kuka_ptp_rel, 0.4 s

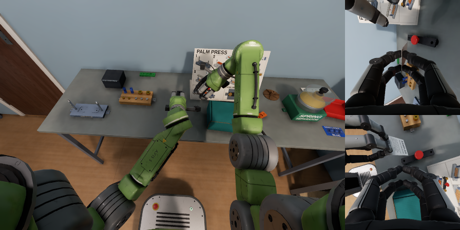R joints 2 4 91 25 85 -140 80, 574 -91 214, 13 48 -87, 97 -26 0, 0, tips 18 -7 146, 18 6 146, -18 7 146, -18 -6 146. L joints -38 -38 80 77 -12 -82 59, 553 6 190, 87 1 -50, -50 0 -87, 0, tips 19 5 146, 18 -6 146, -18 -6 146, -18 5 145. Torso joints 609. Base. Head 3 54. Camera 105 9 685, 58 3 -81, 5 -100 0

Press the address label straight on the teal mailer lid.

R: PTP_REL {A1 -0.05, A2 -0.04, A3 0.06, A4 0.02, A5 -0.03, A6 -0.01, A7 0.05}
R: GRIP(0.3)
L: PTP_REL {A1 0.04, A2 -0.10, A3 0.01, A4 0.10, A5 0.03, A6 0.02, A7 -0.02}
SET_base({forward -0.3, left -74.2, turn_left -1.48})
